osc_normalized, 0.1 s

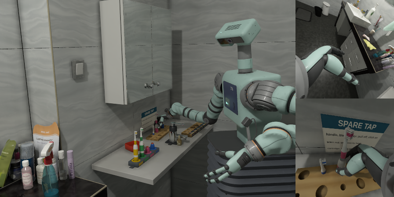R 400 -660 818, 50 29 -81, 50 -87 -1, 22, tips 13 15 104, 13 63 105, 5 37 62. L 295 456 1034, 64 -68 -37, -52 -73 45, 81, tips 13 10 103, 18 -89 104, 3 -89 105. Base. Camera 510 1225 1401, -3 -98 -19, -100 3 -3

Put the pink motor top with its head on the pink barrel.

[0.000, 0.000, 0.000, 0.000, 0.000, 0.000, 0.52, -0.001, 0.020, 0.000, 0.000, -0.012, 0.000, 0.000, 0.000, 0.000, 0.000, 0.000, 0.000, 0.000, 0.000, 0.000, -1.00, 0.000, 0.000, 0.000, 0.000, 0.000, 0.000, 0.000, 0.000, 0.000, 0.000, 0.000, 0.000]
